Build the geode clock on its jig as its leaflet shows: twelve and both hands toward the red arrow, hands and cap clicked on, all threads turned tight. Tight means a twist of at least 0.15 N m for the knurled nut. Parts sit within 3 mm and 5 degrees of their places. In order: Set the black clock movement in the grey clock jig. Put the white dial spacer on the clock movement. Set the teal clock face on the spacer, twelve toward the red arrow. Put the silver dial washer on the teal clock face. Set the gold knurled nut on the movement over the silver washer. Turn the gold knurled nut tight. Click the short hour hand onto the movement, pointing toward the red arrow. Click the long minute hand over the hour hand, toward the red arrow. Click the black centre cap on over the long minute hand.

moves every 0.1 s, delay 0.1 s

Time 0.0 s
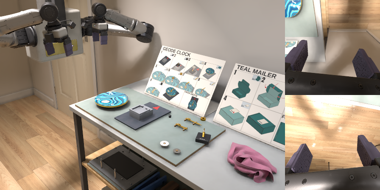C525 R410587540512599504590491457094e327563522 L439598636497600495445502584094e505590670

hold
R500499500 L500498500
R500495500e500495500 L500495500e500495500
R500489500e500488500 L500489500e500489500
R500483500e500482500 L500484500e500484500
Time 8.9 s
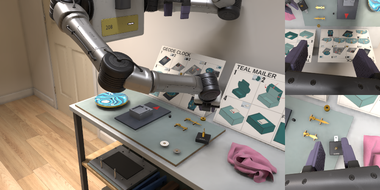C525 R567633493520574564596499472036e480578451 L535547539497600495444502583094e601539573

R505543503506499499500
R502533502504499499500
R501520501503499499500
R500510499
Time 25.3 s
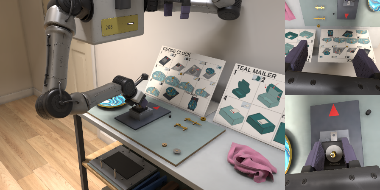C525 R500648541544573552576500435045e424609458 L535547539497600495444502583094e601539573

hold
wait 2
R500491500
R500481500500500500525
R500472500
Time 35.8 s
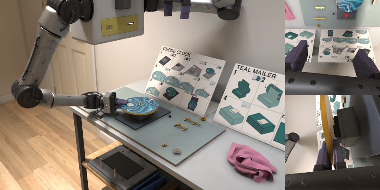C525 R483650541598500482500600500008e384616499 L535547539497600495444502583094e601539573

hold
R500500500500500500518
hold
hold
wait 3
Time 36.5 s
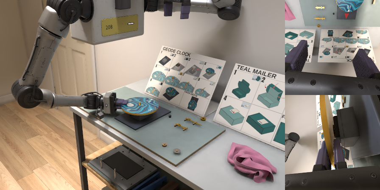C525 R483650541598499482501600500018e384616499 L535547539497600495444502583094e601539573

hold
hold
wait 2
R491500502
R481500504
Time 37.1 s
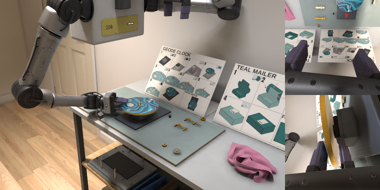C525 R483650541598499481501600500026e383615498 L535547539497600495444502583094e601539573

R467501507
R460499507499499501524
R465489505496498502500
R477479501493496504500
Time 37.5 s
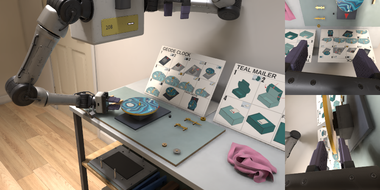C525 R469649544598500483499600499026e375610496 L535547539497600495444502583094e601539573

R496473493490494506500
R510472483488493508500
R521476475487492508500
R526482472486492508500
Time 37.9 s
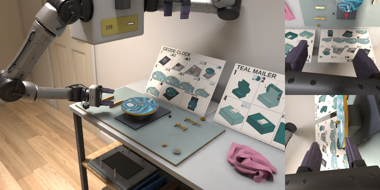C525 R468638539599508491490598483050e369603489 L535547539497600495444502583094e601539573

R529488469485492508500
R530492468485492509500
R531495468485492509500
R531497469486492508500e519503474
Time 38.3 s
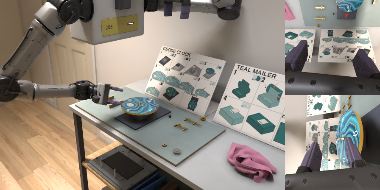C525 R481634526598520499481590461050e371602482 L535547539497600495444502583094e601539573

R532499468486492508500e529503463
R532501467485492508500e536500457
R532502469485492508500
R531504469485492509500
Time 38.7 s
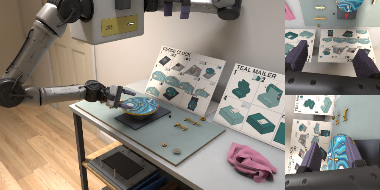C525 R494633513595531505478577440050e385602465 L535547539497600495444502583094e601539573

R531504468485492509500
R531503467485491508500
R531503468485492508500
R531504468485492508500
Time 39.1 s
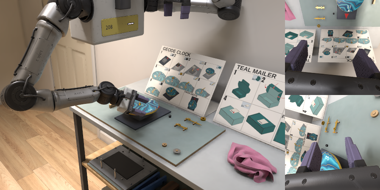C525 R508635499589544508478559422050e403596449 L535547539497600495444502583094e601539573

R532505468485492508500
R532506468485492508500
R531507468485492508500
R531509468485492508500
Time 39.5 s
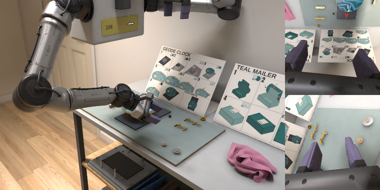C525 R521637485583556507483537409050e421587437 L535547539497600495444502583094e601539573

R530513469485492508500
R529518470484492507500
R524524474485492507500
R518528480487493507500
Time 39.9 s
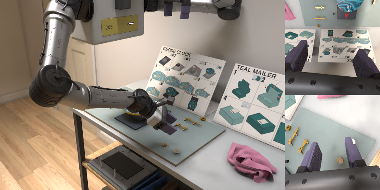C525 R534644472576565503491514401050e437579433 L535547539497600495444502583094e601539573

R511524488490495505500
R504518495493497503500
R500510499496498502500
hold
